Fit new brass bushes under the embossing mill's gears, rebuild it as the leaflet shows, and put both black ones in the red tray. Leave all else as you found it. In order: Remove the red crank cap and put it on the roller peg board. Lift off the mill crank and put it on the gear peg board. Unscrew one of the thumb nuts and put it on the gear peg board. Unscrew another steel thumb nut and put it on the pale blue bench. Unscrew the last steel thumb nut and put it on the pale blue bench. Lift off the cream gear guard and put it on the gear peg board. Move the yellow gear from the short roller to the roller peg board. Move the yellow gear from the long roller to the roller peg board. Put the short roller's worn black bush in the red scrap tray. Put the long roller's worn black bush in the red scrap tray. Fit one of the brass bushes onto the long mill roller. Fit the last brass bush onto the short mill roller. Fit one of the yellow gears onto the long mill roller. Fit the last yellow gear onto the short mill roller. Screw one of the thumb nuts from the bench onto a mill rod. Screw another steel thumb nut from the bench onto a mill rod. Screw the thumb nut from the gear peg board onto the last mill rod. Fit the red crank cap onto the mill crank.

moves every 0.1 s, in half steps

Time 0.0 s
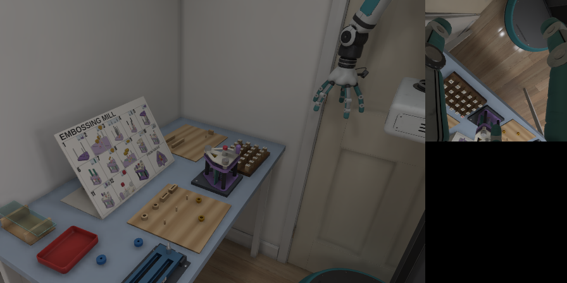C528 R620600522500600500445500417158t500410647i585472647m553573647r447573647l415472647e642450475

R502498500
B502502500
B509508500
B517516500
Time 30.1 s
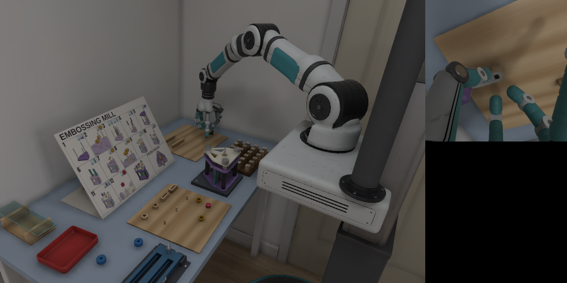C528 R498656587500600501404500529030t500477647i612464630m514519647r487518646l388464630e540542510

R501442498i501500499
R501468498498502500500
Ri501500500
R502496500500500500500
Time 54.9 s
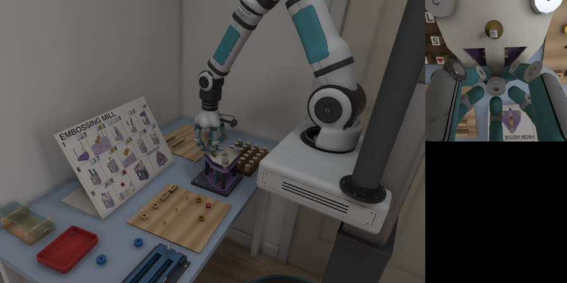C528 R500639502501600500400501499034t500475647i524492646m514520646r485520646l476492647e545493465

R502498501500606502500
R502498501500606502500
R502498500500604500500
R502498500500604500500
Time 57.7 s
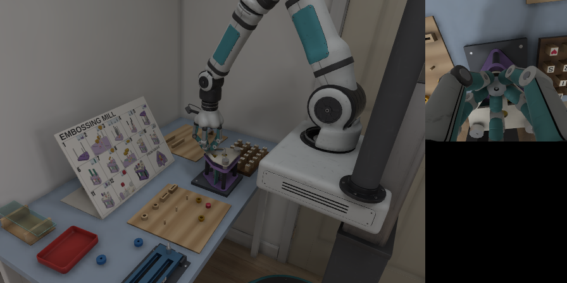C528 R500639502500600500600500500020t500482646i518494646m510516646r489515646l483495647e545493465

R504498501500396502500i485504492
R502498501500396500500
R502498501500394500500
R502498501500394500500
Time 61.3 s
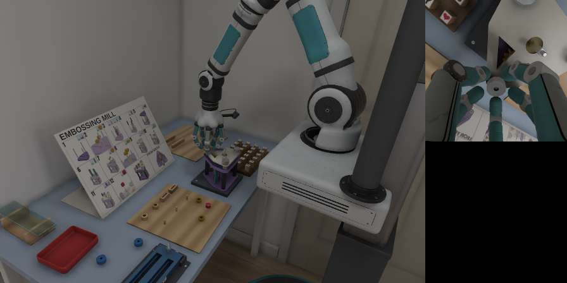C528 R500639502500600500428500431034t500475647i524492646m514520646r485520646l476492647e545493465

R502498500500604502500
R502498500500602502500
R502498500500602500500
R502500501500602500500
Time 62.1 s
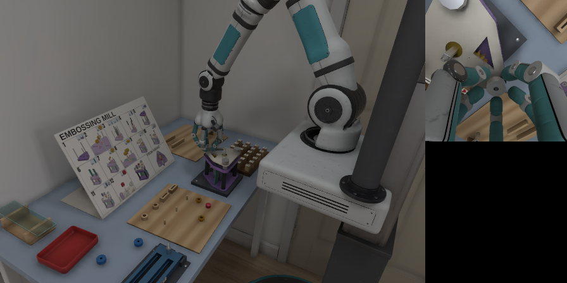C528 R500639502500600500424500565034t500475647i524492646m514520646r485521646l476492647e545493465

R502498501500604500500
R502498501500602502500
R502498500500602502500
R502498500500604500500
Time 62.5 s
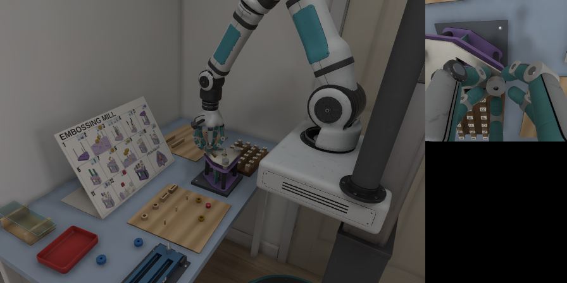C528 R500638502500600500501500600034t500475647i524492646m514520646r485521646l476492647e545492465

R502498500500604500500
R502500500500600500500t500502500i499500500m500499500r500499500l502500500
R504500499500582500500t500505500i496501500m498497500r502496500l505501500
R502498500500560500500t500505500
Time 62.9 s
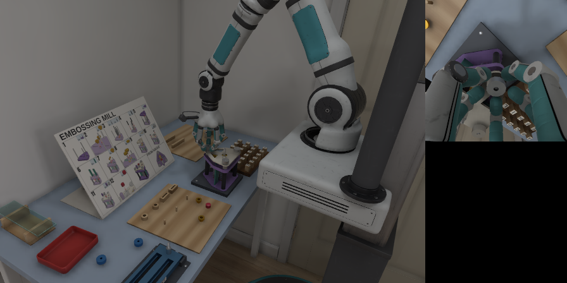C528 R500639502500600500567500574031t500477647i523492646m514520646r486519646l478493647e545493465

R502498500500534502500t500505500i496502500m498497500r503496500l505502500
Rt500505500i495502500m498496500r503496500l505502500
R502498501500502500500t500505500m498496500r503496500l505502500
R502498501t500500499m497496500r501500500l501500499
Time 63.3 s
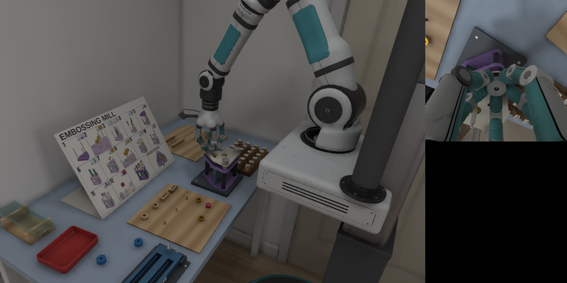C528 R500639502500600500577500563023t500481647i519494647m512517647r488516647l482494647e545492465

Rt500505497i495502497m497496497r504495497l507502496
R502500501500496500500t500509495i489503494m494492494r507491494l512504493
R502498500500480500500t500513494i485505491m491488492r510487491l517506491
R502498500500458500500t500512494l516506491
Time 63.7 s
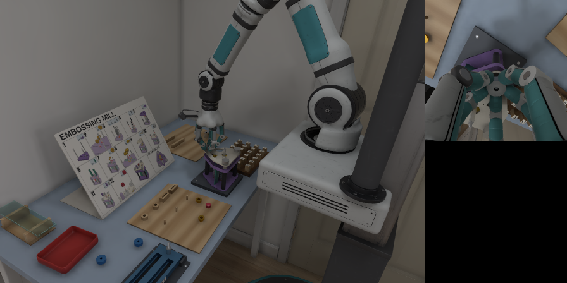C528 R500639502500600500576500565021t500482647i518494646m511515646r489515647l483494647e545493465

R502498501500430500500i486504492
R502498501500410500500m492489492
R502498501500400502500
R502498501500396502500
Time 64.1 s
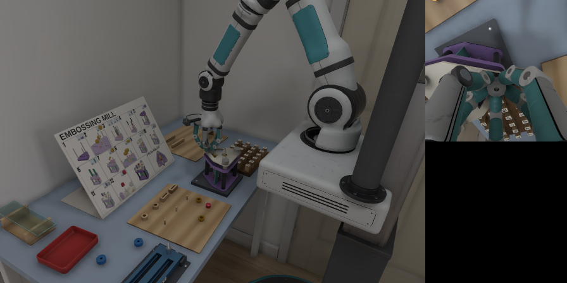C528 R500639502500600500529500596020t500483647i517495646m511515646r489515646l483494647e545493465

R502498501500396500500
R502496501500398500500
R502496501500398500500
R502498501500396500500
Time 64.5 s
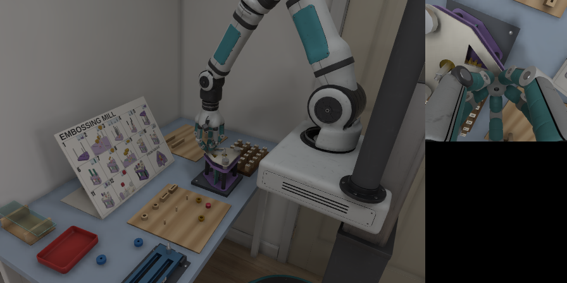C528 R500639502500600500445500583020t500483647i517495646m511515646r489515646l483494647e545493465

R502498500500396500500
R502496500500398500500
R502498500500398500500
R502498500500396500500
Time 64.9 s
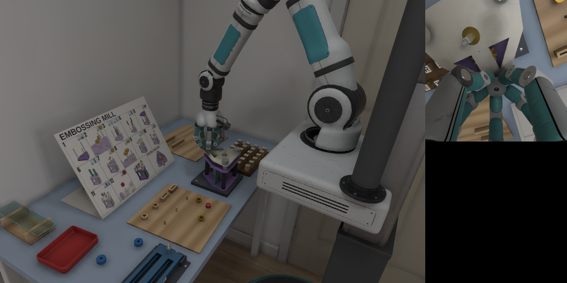C528 R500639502500600500402500520020t500483647i517495646m511515646r489515646l483494647e545493465

R502496500500396500500
R502498500500398500500
R502498500500398500500
R502498500500396500500
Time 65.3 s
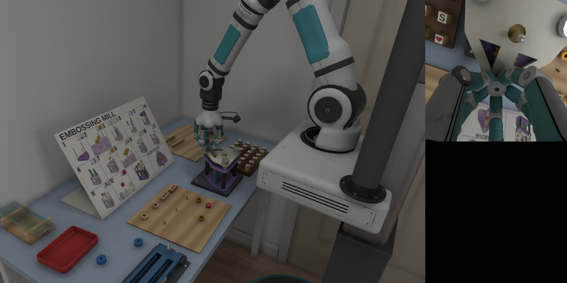C528 R500638503500600500411500454020t500483647i517494646m511515646r489515646l483495647e545492465

R502498500500396500500
R502498500500398500500
R502498500500398500500
R502498500500396500500
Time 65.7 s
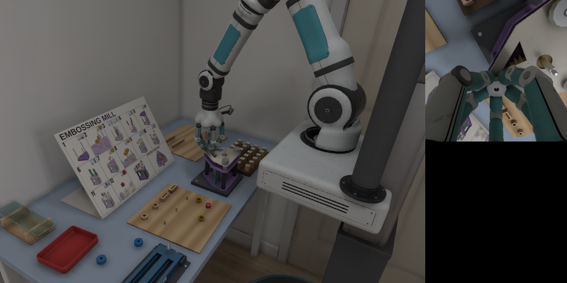C528 R500638503500600500479500402020t500483647i517494646m511515646r489515646l483495647e545492465

R504498499500396500500
R504498499500400500500
R504498499500418500500
R502498500500440500500
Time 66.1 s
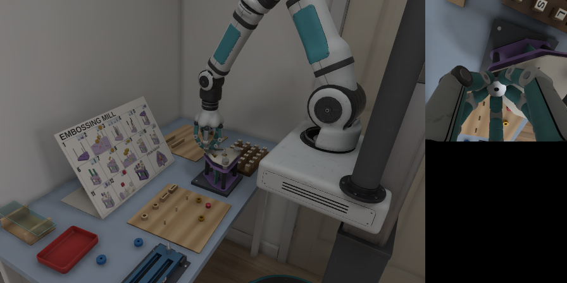C528 R500638503500600500543500410020t500483647i517494646m511515646r489515646l483495647e545492465

R502498500500466500500
Rm491490493r509487491
R504498499498498500500
hold
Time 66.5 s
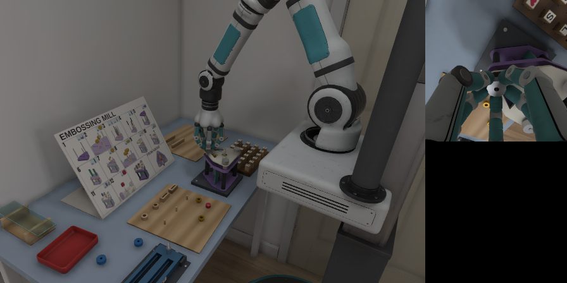C528 R500638502500600500561500421020t500483647i517494646m511515646r489515646l483495647e545492465

hold
hold
hold
R504494499
R504492499
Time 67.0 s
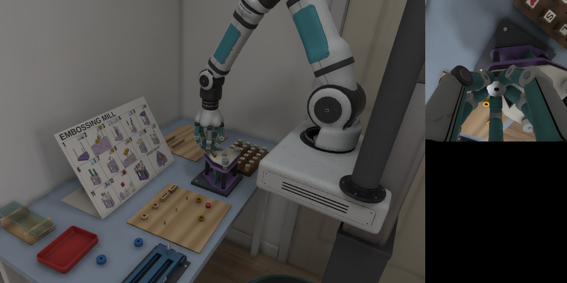C528 R500638502500600500562500421020t500483647i517494646m511515646r489515646l483495647e546492465

R502492500
R502492500
R502488500
R502486500
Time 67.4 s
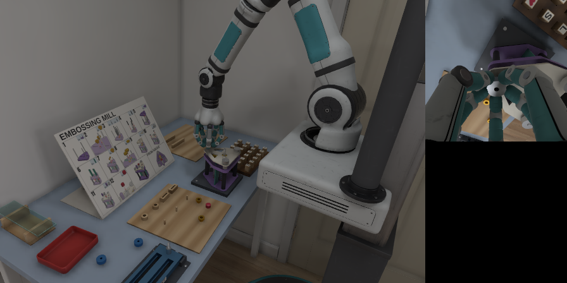C528 R500636502500600500562500421020t500483647i517494646m511515646r489515646l483495647e547492464

R502488501
R502492501
hold
hold
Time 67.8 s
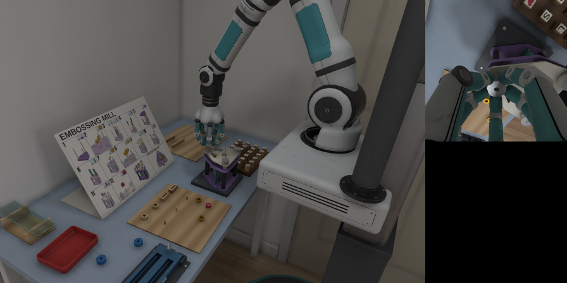C528 R500635502500600500562500421020t500483647i517494646m511515646r489515646l483495647e547491463

R500486502500508500500
R498476509500518500500
R488476528500538500500
R477484547500560500500
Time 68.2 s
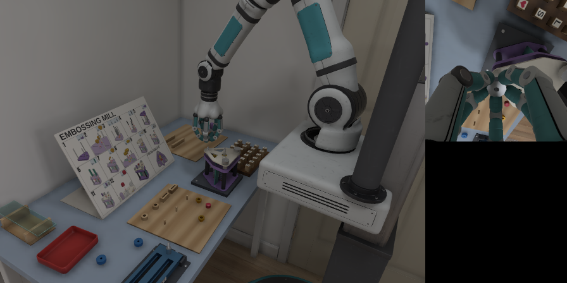C528 R498631507500600500543500410020t500483647i517494646m511515646r489515646l483495647e548490463

R468494562500580500500
R466502568500592500500
R467508568500598500500
R470514561502600500500
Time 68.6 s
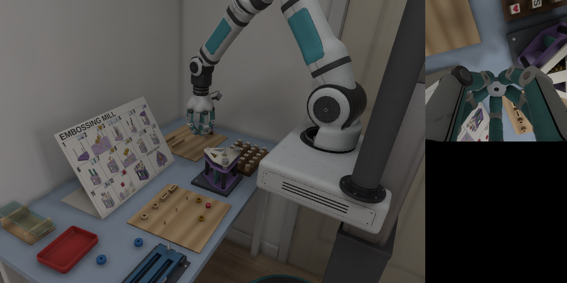C528 R490632521500600499475499403020t500483647i517494646m511515646r489515646l483495647e543496471

R473518556502602500500
R474522554500602500500
R474530552500600502500l516504491
R477536547502600500500
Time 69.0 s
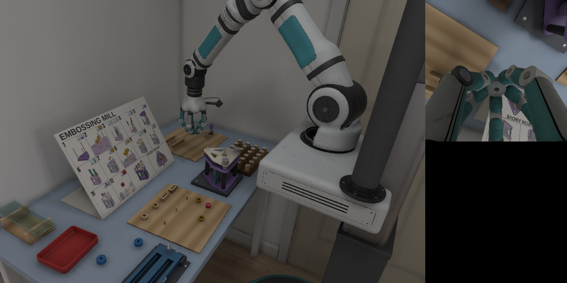C528 R484638533500600499415500448020t500483647i517494646m511515646r489515646l483494647e537505479

R480544544502600500500
R481550540502600501500
R483558533500600502500
R488566526500600502500
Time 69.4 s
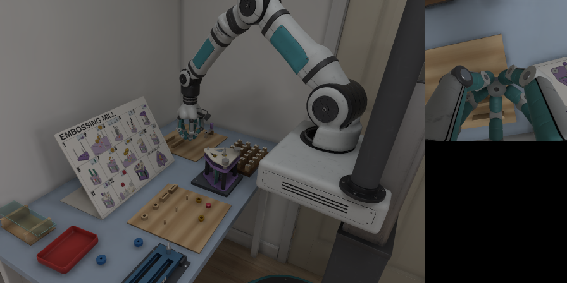C528 R480650541500600499402500521020t500483647i517495646m511515646r489515646l483494647e531516487

R492574518502596500500
R495574512502586500500
R497562505500562502500
R502546501500536502500
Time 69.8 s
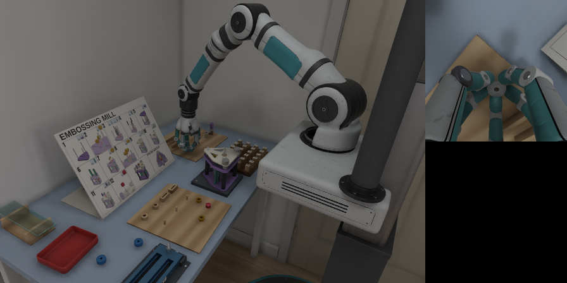C528 R479666544500600499428501570020t500483647i517495646m511515646r489515646l483494647e527527493

R502528500500516502500
R501516498t500508496i489503495m493493496r507490494l512504494
R502506500t500503498i496501498m498497498r502497498l504501498
R502502500t500499500i501500500m501500500r500501500l499500500
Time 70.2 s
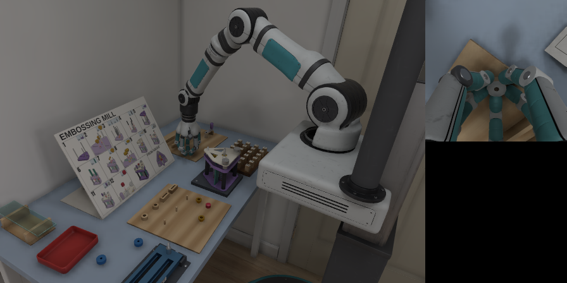C528 R479669543500600500431500572021t500482647i518494646m511516646r488515646l483494647e526531494

R502500500
Rt500499500m500501500r500500499
Ri501500500r499500500l500500499
Rt500497499i503499499m501503499r498502499l497499499
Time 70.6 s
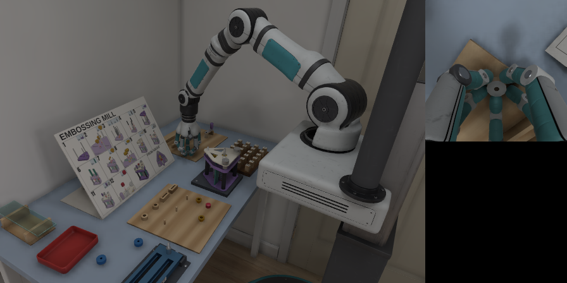C528 R479669543500600500431500572025t500480647i520494647m512517646r487517646l481494647e526531494

Rt500493500i507497500m504506500r496506500l492497500
Ri506498500
Rt500496500r498503500l495499500
Ri501500500m501501500r500501500l499500500
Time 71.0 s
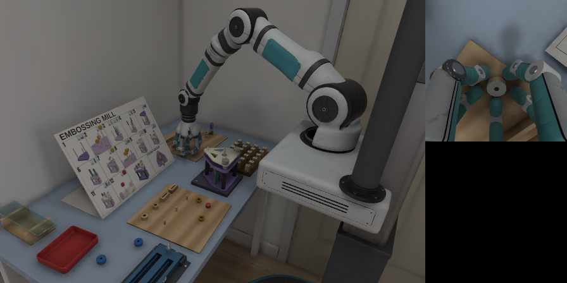C528 R479669543500600500431500572038t500474647i526492646m516523646r484522646l474492647e526531494

R502490500m500499500
R502476500
R504458499500512500500
R503440497500532500500t500499500i501500500r499501500l499500500
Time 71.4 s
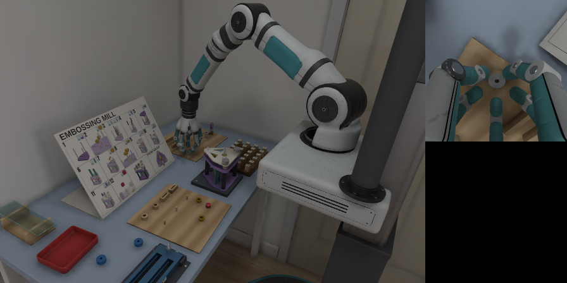C528 R479663543500600500436500577037t500474646i526492646m516522646r484522646l475492647e527527493

R512426491500552500500m500501500
R520418483500570500500
R531420476500584500500
R539428468500590498500
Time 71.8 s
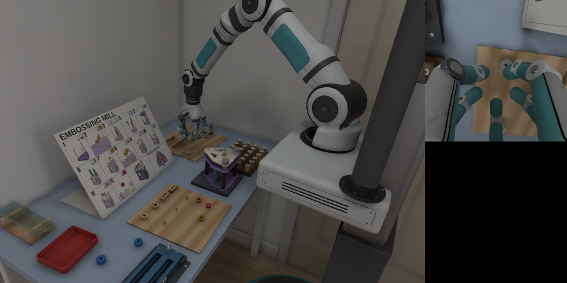C528 R484646539499600500486499599039t500473646i526492646m516523646r484523646l474492647e533514487

R546440462500592498500
R549450459500594500500
R553458456498594500500
R557466455498596500500
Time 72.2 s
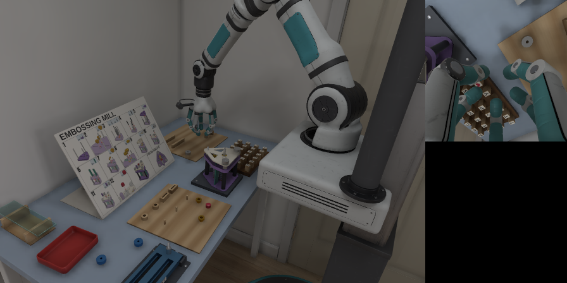C528 R495636530500600500554500584039t500473646i526492646m516523646r484523646l474492647e542501478

R558472452500596500500
R558476451500594498500
R560480450498594499500
R563484447498596500500
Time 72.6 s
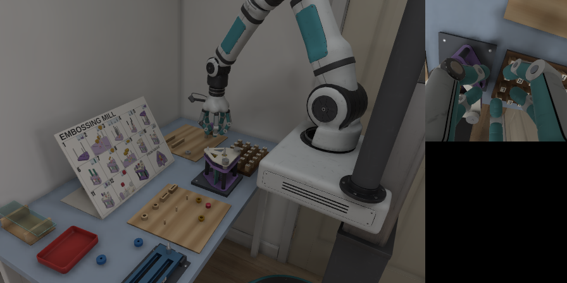C528 R507631519500600500596500527039t500473646i526492646m516523646r484523646l474492647e550492470

R568488444500594500500
R572490441500594498500
R568492444500584498500
R562494450500568500500
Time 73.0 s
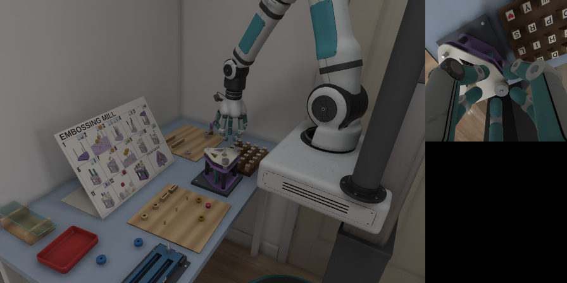C528 R520630508500600500595500468039t500473646i526492646m516523646r484523646l474492647e560486460

R546498462500548500500
R531498476500528498500
R517498487500514498500
hold
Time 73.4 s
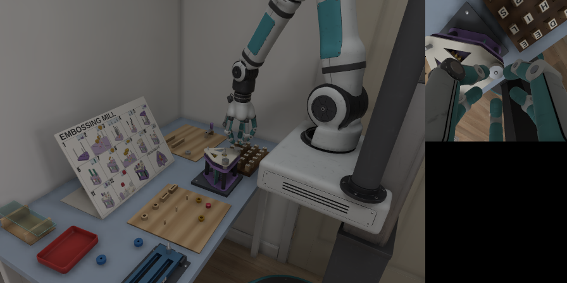C528 R528629502500600500583500445039t500473646i526492646m516523646r484523646l474492647e564483456

R502500500
hold
hold
R500506502
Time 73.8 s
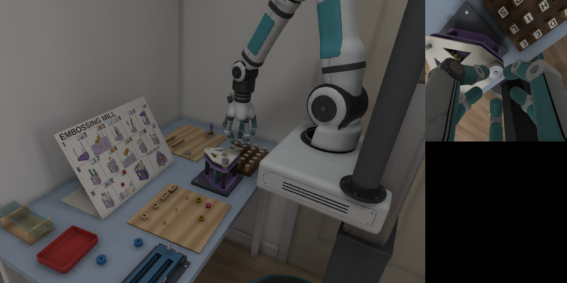C528 R528630502500600500583500445039t500473646i526492646m516523646r484523646l474492647e564484456

R500516502
R500530502
R500540500i499500500l501500500
R500538500t500504500i496501500m498497500r502498500l504501500
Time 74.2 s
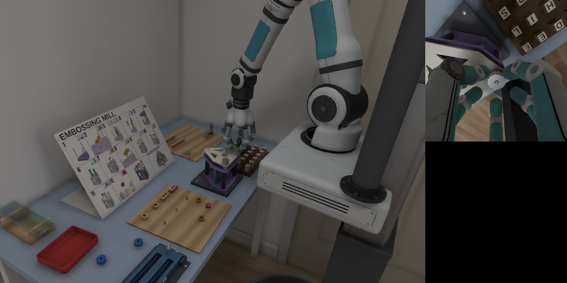C528 R527636502501600500583500445039t500473646i526492646m516523646r484523646l474492647e560486461

R502526500t500505500i495501500m498496500r502497500l505501500
R504512499t500505500i495501500l505501500
Rt500505500i495501500m498496500r502497500l505502500
Rt500505500i495501500m497496500r502497500l505502500
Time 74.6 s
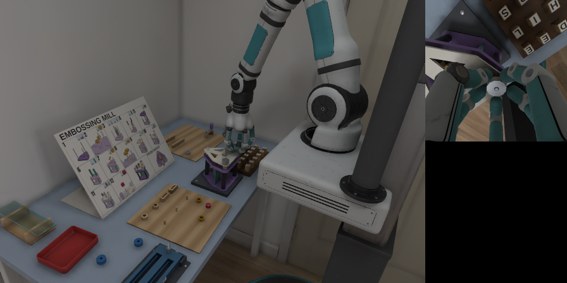C528 R527639502501600500583500445028t500479647i520493647m513518646r486519646l480493647e558487464

Rt500505500i495502500r502497500l505502500
Rt500503500i495502500m497496500r502497500l505502500
Rt500499499i500500499m499500500r502497500l501500499
R502500500t500499499i500500499r502497500
Rt500501499i497501499m499498499r500500499l503501499
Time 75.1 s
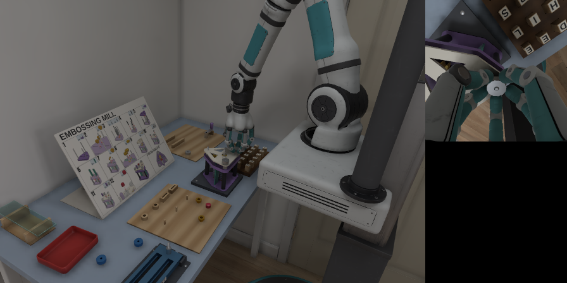C528 R527639502501600500583500445024t500480647i519494647m512517647r488517647l482494647e558487464

Rt500506498i491503496m495493496r503496497l509503496
Rt500510496i486505493m492489494r506491494l514505493
R502498500500494500500t500511495i484505491m491488492r508489493l516505491
R502498500498472500500i485505492m491488492l516505491
R502498500498448500500m491487492
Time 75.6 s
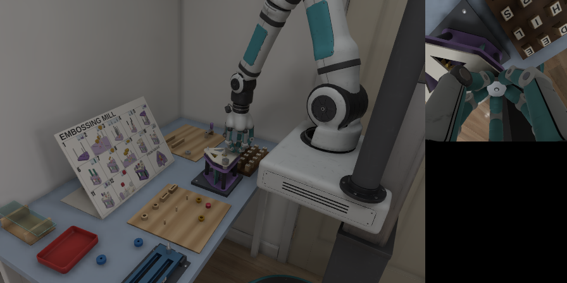C528 R527640502501600500586500449021t500483646i517495647m511516646r489516646l483494647e558488464

R502498500500422502500i485504492r508489493l516506491
R502498500500404502500i484504492l517506491
R502498500500398500500t500510495i484504491m491486492r509489493l517506490
R502498500500396500500
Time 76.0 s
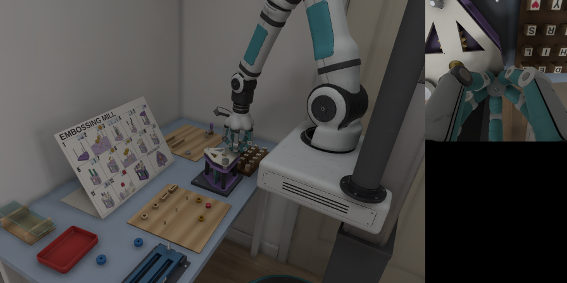C528 R527640502500600500598500517021t500483646i517495647m510516646r488516646l483494647e558487464

R502498500500396500500l517507490
R502498500500398500500
R502498501500398500500
R502498501500396500500
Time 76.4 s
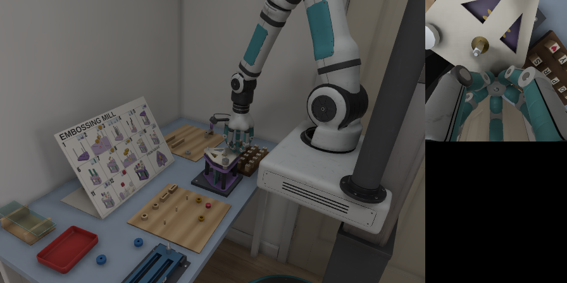C528 R527639502500600500558500582021t500483646i517495647m511515647r489516646l483495647e558487464

R502498501500396500500
R502498500500396500500
R500498500500396500500
R500498502500396500500
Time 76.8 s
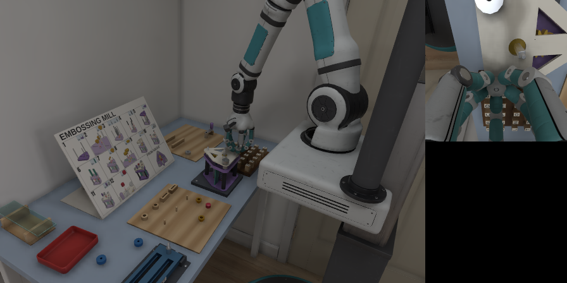C528 R528639502500600500492500600021t500483646i517495647m511516647r489516646l483495647e558487464

R500498502500398500500
R500498500500398500500
R500498500500396500500
R500498500500396500500
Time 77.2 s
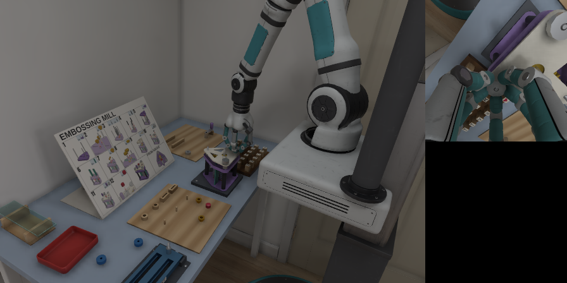C528 R528639502500600500418500558020t500483646i517495647m510515647r489516646l483495647e558487464

R500498500500396500500
R500498500500396500500
R500498500500398500500
R500498500500398500500i484505491m491487491r507489493
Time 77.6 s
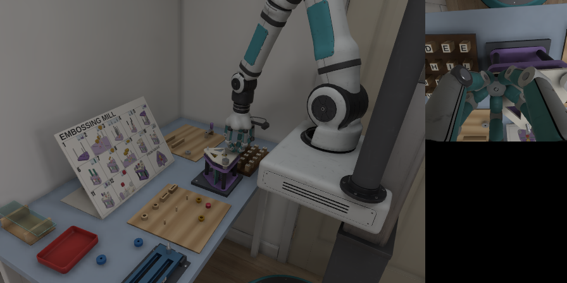C528 R528639502500600500401500483020t500483646i517495647m511515647r489516646l483495647e558487464

R500498498500396500500
R500498498500396500500
R500498498500396500500
R500498498500396500500
